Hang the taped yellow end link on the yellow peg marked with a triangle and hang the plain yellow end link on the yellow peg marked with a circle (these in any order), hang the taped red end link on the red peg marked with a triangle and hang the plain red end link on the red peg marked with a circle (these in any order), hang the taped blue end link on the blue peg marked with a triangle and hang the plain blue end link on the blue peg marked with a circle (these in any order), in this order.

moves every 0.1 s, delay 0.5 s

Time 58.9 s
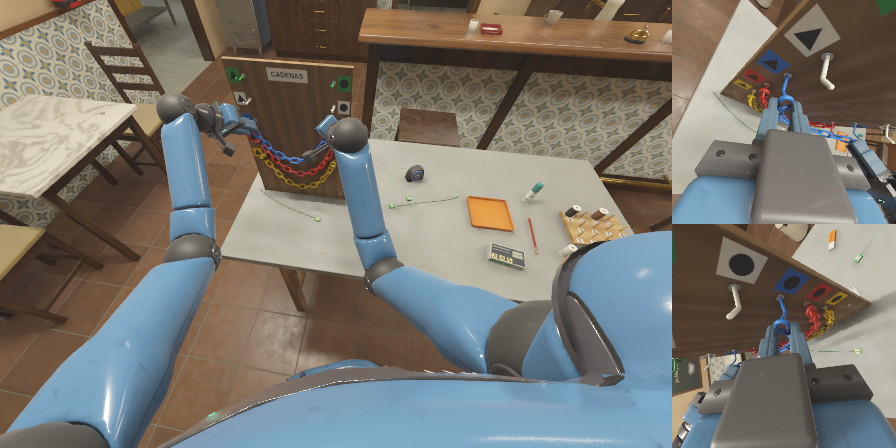C555 R495611411478556580566569471020e530633310 L438612420537563568586449500020e431609310

R500503508 L502504507
R500501506 L501502505
hold
hold
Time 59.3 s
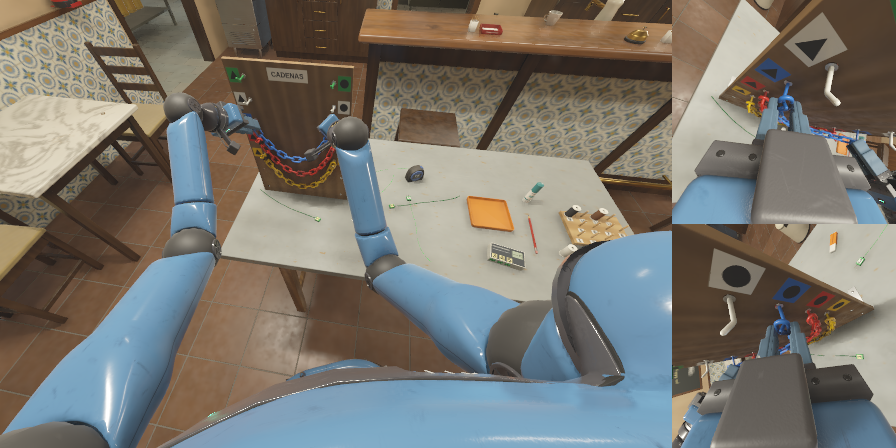C555 R496613414477555580566569471020e531633311 L438613424537563568586449500020e431607311

L500499499
hold
hold
hold
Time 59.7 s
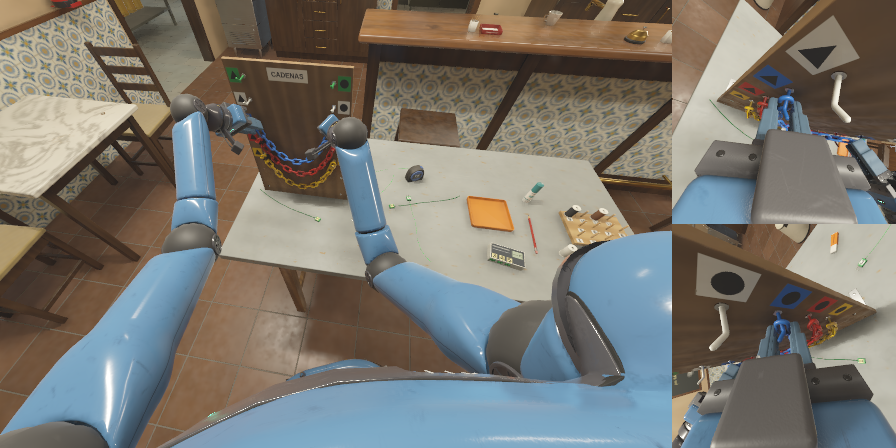C555 R496615418477555580566569471020e531632312 L439616427537563568586449500020e431605312

L501499500
hold
hold
hold
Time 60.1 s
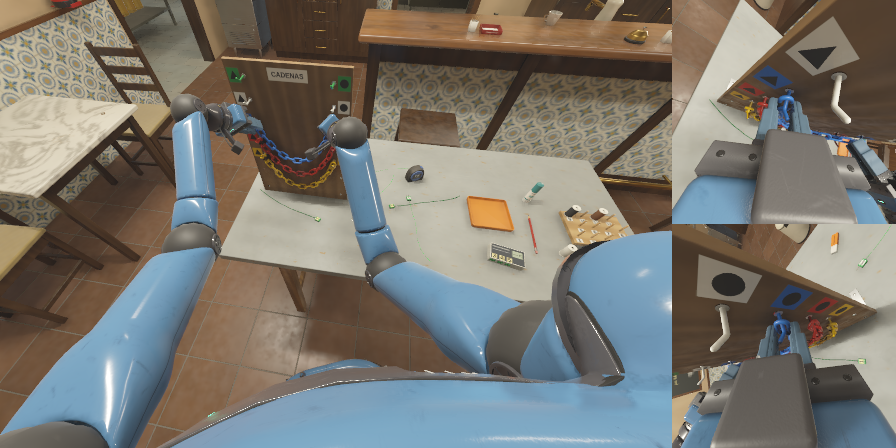C555 R496615418478555580566569471020e531632312 L439615427537563569586449500020e431605312

hold
hold
R500500500500500500520 L500500500500500500520
hold
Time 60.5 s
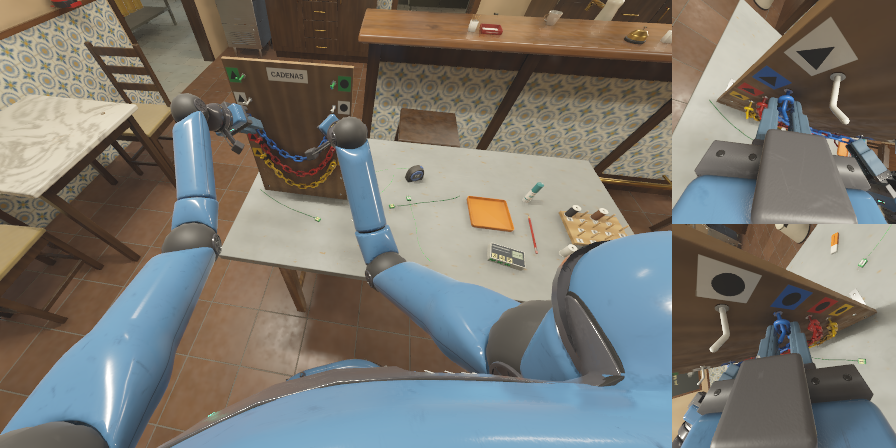C555 R496615418478555580566569471020e531632312 L439615427537563569586449500020e432605312

L500499499
R501499499
hold
hold
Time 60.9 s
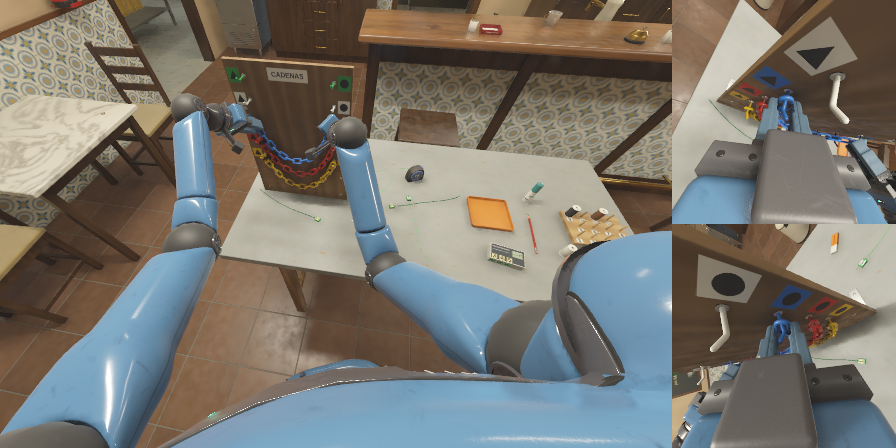C555 R496615418478555580566569471020e531632312 L439615427537563569586449500020e432605312

hold
hold
hold
hold
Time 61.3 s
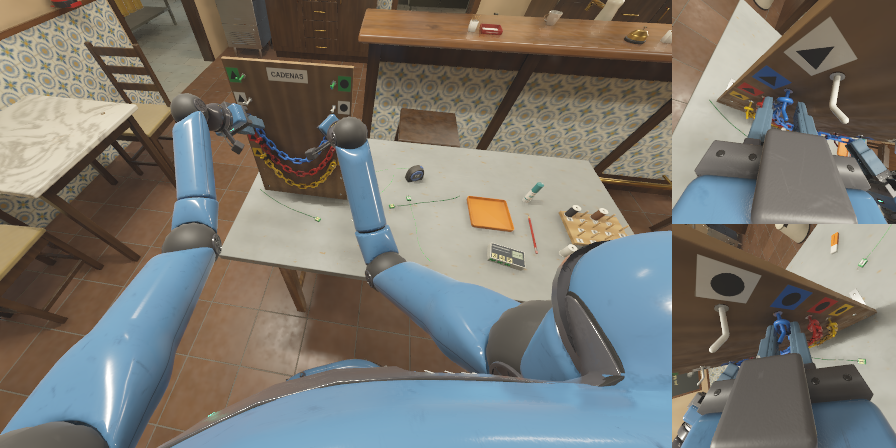C555 R496615418478555580566569471020e531632312 L439615427537563569586449500040e432605312

hold
hold
hold
hold
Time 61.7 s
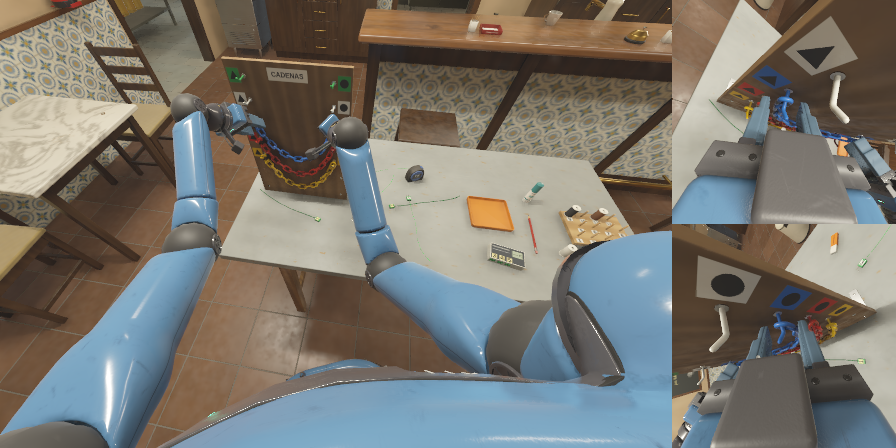C555 R496615418478555580566569471040e531632312 L439615427537563569586449500040e431605312

hold
hold
hold
hold
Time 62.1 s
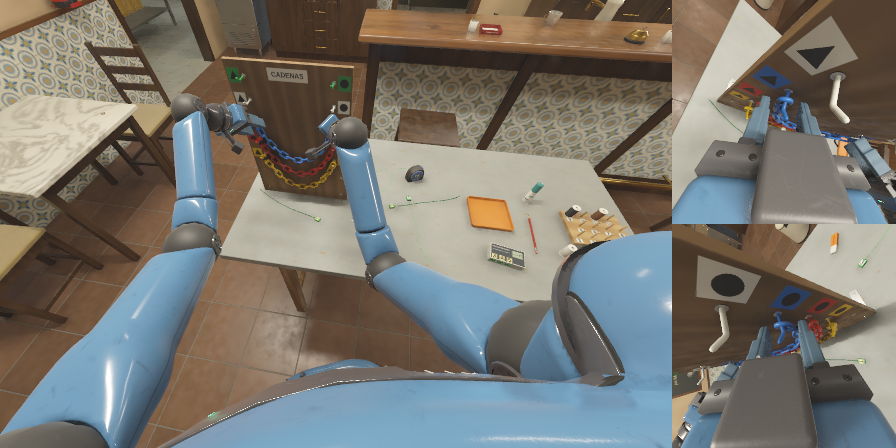C555 R496615418478555580566569471040e531632312 L439615427537563569586449500040e431605312

hold
hold
hold
R499499497 L500499497
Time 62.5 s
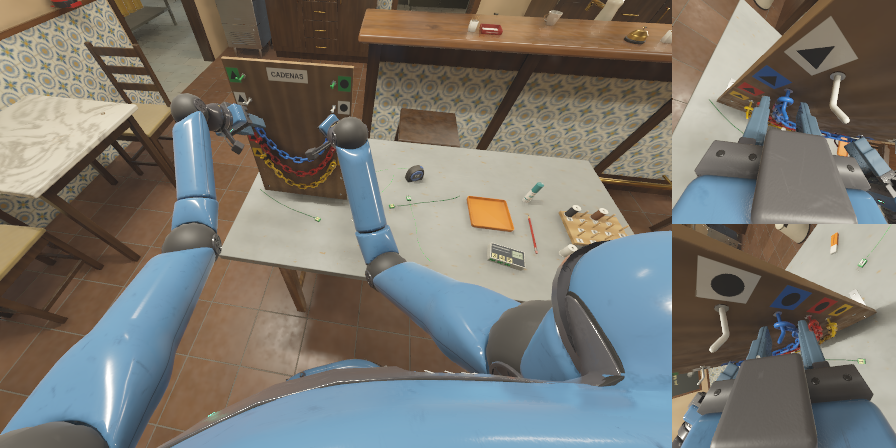C555 R496615418478555580566569471040e531632312 L439615427537563569586449500040e431605312

R497497485 L497497485
R497495471 L493495472
R503498461 L484498465
R512503457 L475503463
R519508458 L469508465
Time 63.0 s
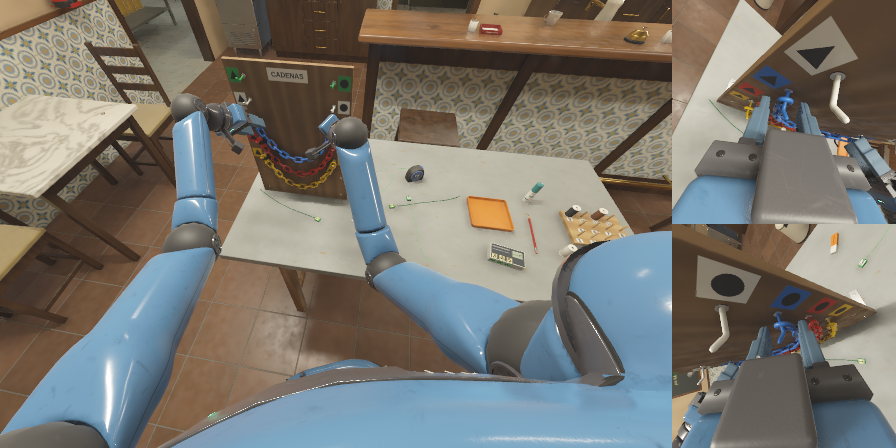C555 R496615417478555580566569471040e531632312 L439615427537563569586449500040e431605312

R521511461 L468510470
R519510469 L473509477
R514507478 L480506483
R507504489 L490504491
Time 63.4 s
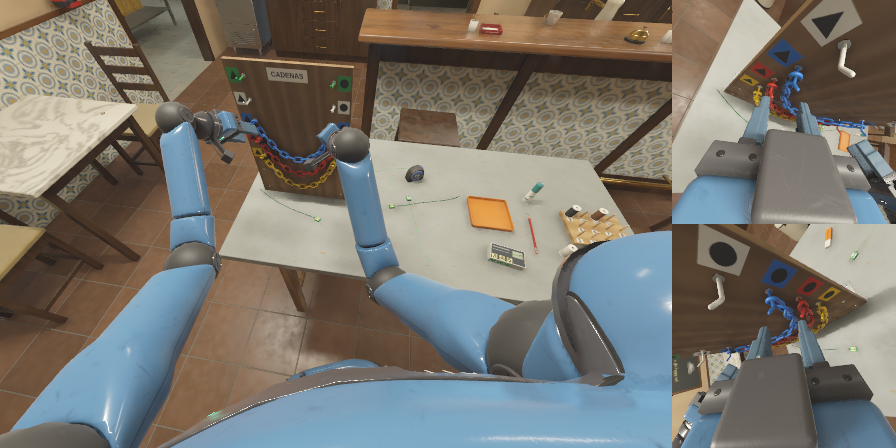C555 R498614402477555580566569471040e533639303 L432615412537563569586449500040e428617304

R502501497 L497501498
hold
R500500500
hold
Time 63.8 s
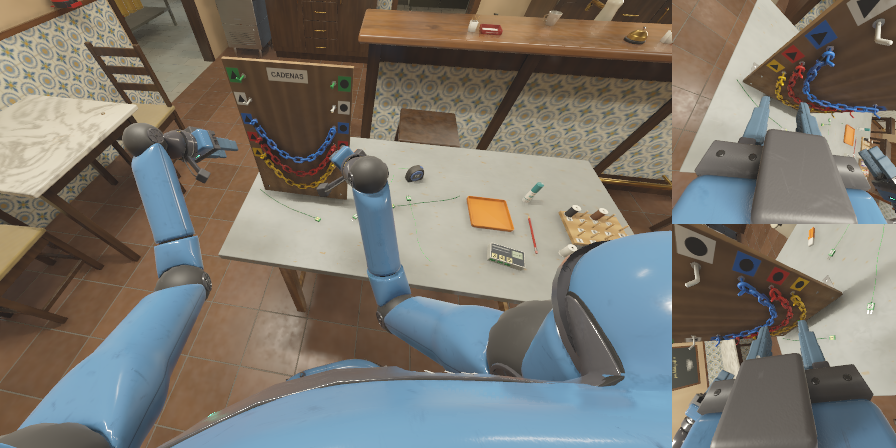C555 R505618388477555580566569471040e538646291 L421619401537563569586449500040e423623297

hold
hold
hold
hold
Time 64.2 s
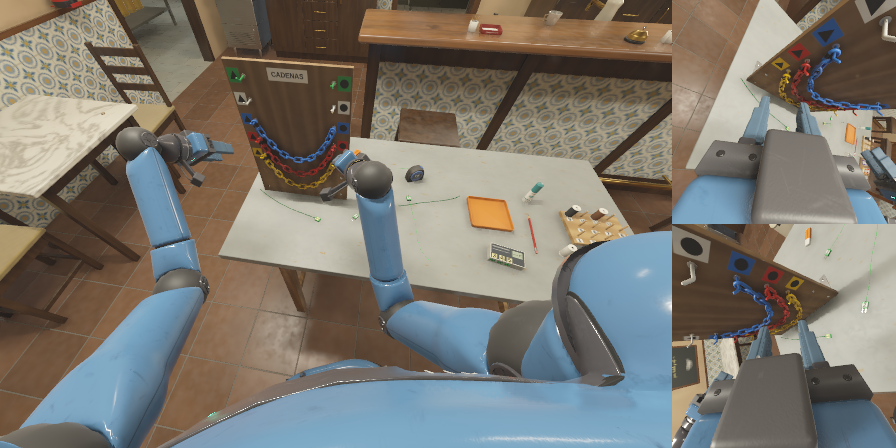C555 R506619387478555580566569471040e538646290 L420619401537563569586449500040e422623296

hold
hold
hold
hold
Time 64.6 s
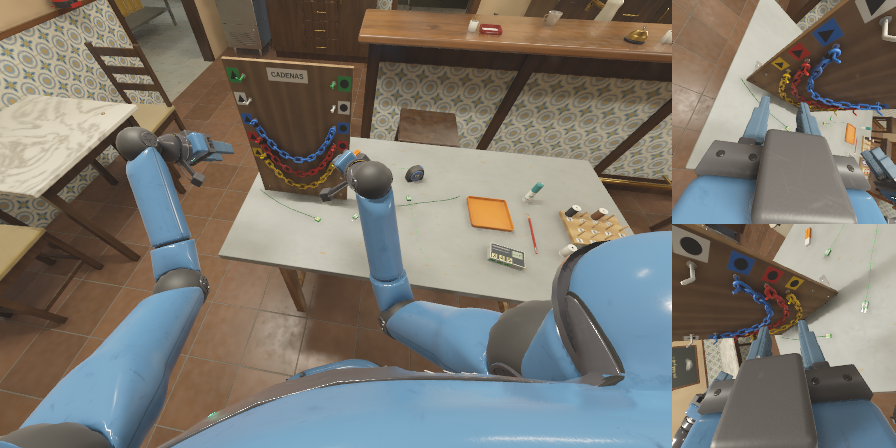C555 R506619387478555580566569471040e539646290 L420619401537563569586449500040e422623297

hold
hold
hold
hold
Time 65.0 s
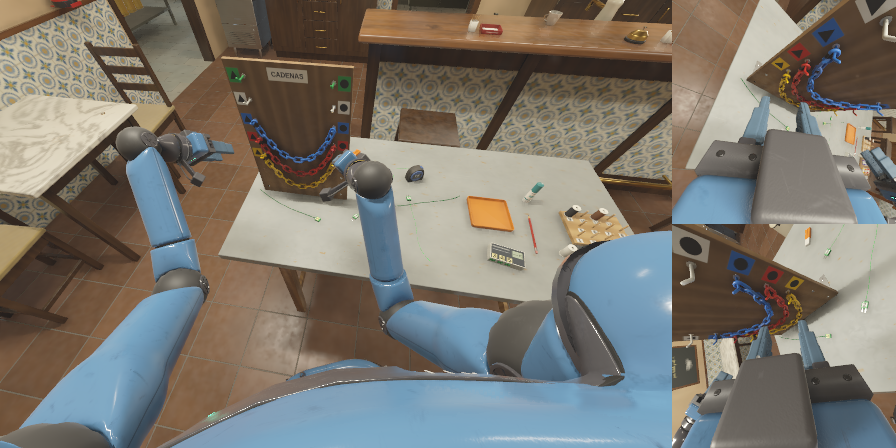C555 R506619387478555580566569471040e539646290 L420619401537563569586449500040e422623296

hold
hold
hold
hold
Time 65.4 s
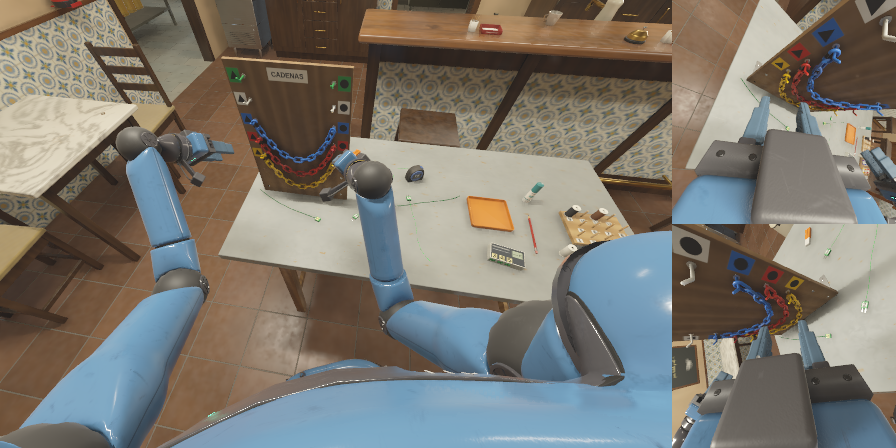C555 R506619387478555580566569471040e538646290 L420619401537563569586449500040e422623297

done
